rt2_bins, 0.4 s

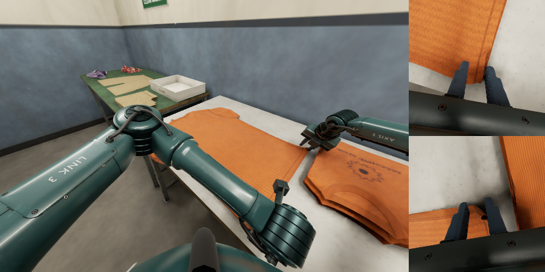R 581 -470 832, 42 -12 -90, -70 -68 -24, 26. L 265 -147 830, 38 -15 -91, -65 -74 -15, 26. Base. Head 0 38. Camera 116 0 1253, 79 0 -61, 0 -100 0

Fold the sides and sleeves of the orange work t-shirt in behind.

0 128 128 130 126 128 128 188 128 127 129 128 128 128 187 128 128 128 128 128
